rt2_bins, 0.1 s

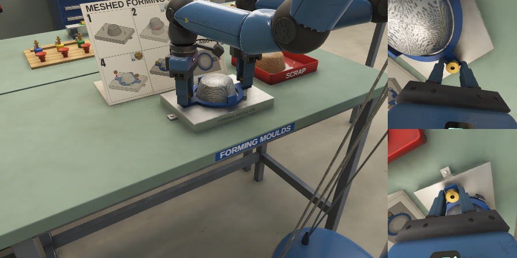R 421 -107 57, 0 0 -100, -76 65 0, 33. L 520 71 58, 0 0 -100, -24 97 0, 39. Base. Camera 87 752 478, 43 -72 -55, -86 -50 -2

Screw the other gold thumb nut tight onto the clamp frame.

0 128 128 128 128 128 114 255 128 128 128 128 128 114 255 128 128 128
